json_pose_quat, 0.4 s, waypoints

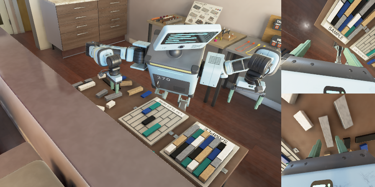R 357 -315 62, 0 0 -100, -53 -85 0, 46. L 453 411 260, 0 0 -100, 0 -100 0, 110. Base. Camera 1373 210 842, -77 -26 -58, -36 93 6
{"right": {"position": [0.357, -0.315, 0.062], "rotation": [0.000, -0.962, 0.274, 0.002], "gripper": 0.046}, "left": {"position": [0.453, 0.411, 0.260], "rotation": [0.000, -1.000, 0.000, 0.000], "gripper": 0.110}, "base": [0.000, 0.000, 0.000]}

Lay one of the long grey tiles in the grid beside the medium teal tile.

{"right": {"position": [0.371, -0.324, 0.028]}}
